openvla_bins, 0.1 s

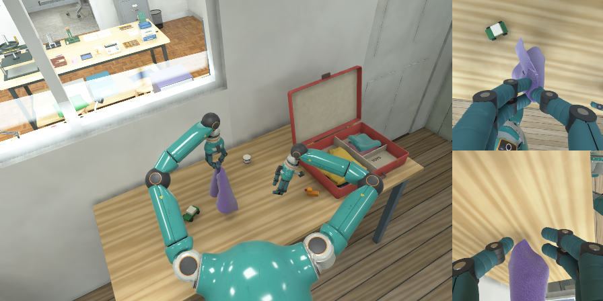R 234 173 1458, -31 71 63, 6 67 -74, 35, tips 0 -27 145, 12 25 147, -12 26 147. L -41 60 1371, 8 73 68, 84 -41 35, 0, tips 0 12 145, 12 -2 147, -12 -2 146. Base. Camera 1334, -9 -74 -67

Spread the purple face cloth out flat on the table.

127 128 129 128 125 131 71 128 128 128 128 128 128 128 128 128 129 129 127 129 138 138 0 128 128 128 128 128 128 128 128 128 128 128 128
